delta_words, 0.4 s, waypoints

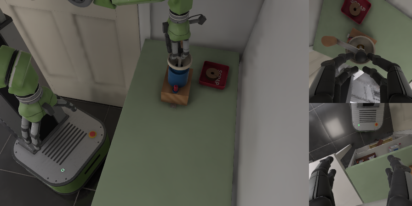R -302 682 365, 0 100 0, 53 0 85, 126, tips 18 -74 147, 18 74 147, -18 74 147, -18 -74 147. L 71 685 649, 0 100 0, 24 0 -97, 31, tips 19 23 147, 18 -24 147, -18 -12 143, -18 13 143. Base. Camera 918, 0 84 54, 100 0 0

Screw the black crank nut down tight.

R right 0 tipaway 0 L right 12 near 12 ccw 55 open 1t500501500i500500500m500489503r500511503
